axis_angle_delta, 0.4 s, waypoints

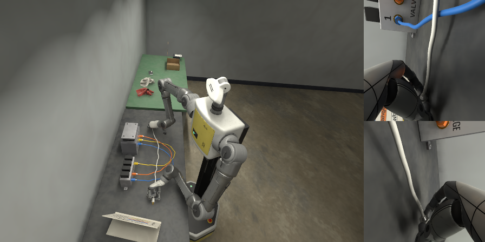R 214 -623 880, -23 -68 -69, 95 -32 0, 3, tips 18 39 122, 18 67 124, 7 48 68, -11 47 60. L 445 68 866, 30 66 -70, -91 40 -1, 3, tips 18 -38 121, 19 -67 122, 7 -47 74, -11 -44 65. Base. Camera 642 624 2108, -39 -65 -65, -90 43 10

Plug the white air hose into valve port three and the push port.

right position: 0.0 0.0 0.0; gripper: 0.0; thumb: 0.3 1.6 -0.8; index: 0.2 -1.3 -0.5; middle: 0.0 0.0 0.0; ring: 0.0 0.0 0.0
left position: 0.0 0.0 -0.1; rotation: 0.18 0.85 0.50 0.2; gripper: 0.6; thumb: 0.0 0.2 0.0; index: 0.0 -0.4 0.0; middle: 0.0 0.0 0.0; ring: 0.0 0.0 0.1
base: 0.0 0.0 0.0
